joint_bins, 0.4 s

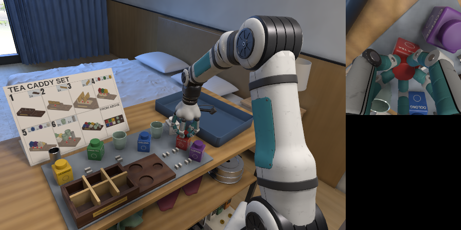R joints 38 27 100 0 50 -108, 501 -337 88, 4 -3 -100, 33 94 -1, 28, tips 0 -21 146, 21 -6 146, 13 19 146, -13 18 146, -21 -7 146. Torso joints 605. Camera 89 378 651, 48 -72 -51, -80 -59 8

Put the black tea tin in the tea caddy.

128 125 127 128 132 128 21 128 128 128 128 128 128 128 128 128 128 128 128 128 128 128 128
